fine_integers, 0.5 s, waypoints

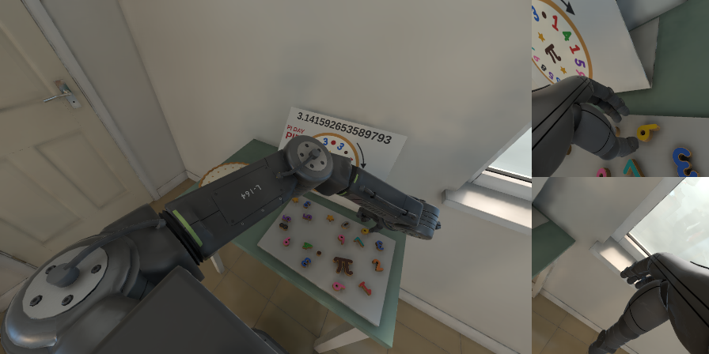R 522 -320 327, 0 0 -100, 100 0 0, 81, tips 13 -10 103, 18 89 104, 3 90 105, -11 90 102, -24 88 86. L 576 -43 59, -1 0 -100, -76 -65 0, 27, tips 12 -20 104, 20 -59 105, 5 -59 105, -8 -34 56, -18 -33 50. Base. Camera 122 44 584, 59 41 -69, 57 -82 0
52187,-31964,32730,-22214,-22190,24,8060,1254,-1037,10329,1774,8900,10427,331,8963,10528,-1054,8991,10218,-2366,8785,8576,57648,-4314,5945,28492,-13211,-115,2708,1245,-1956,10446,2005,-5923,10541,528,-5925,10541,-808,-3411,5580,-1753,-3278,5021,0,0,0

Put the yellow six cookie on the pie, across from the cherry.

52160,-31901,32765,-22215,-22199,38,8060,1252,-1034,10329,1776,8898,10428,330,8961,10528,-1056,8989,10218,-2367,8783,8577,57809,-4737,2341,28525,-13138,28,2671,1264,-2004,10445,2002,-5844,10535,525,-5931,10538,-809,-3414,5579,-1734,-3279,5034,-7,8,-1
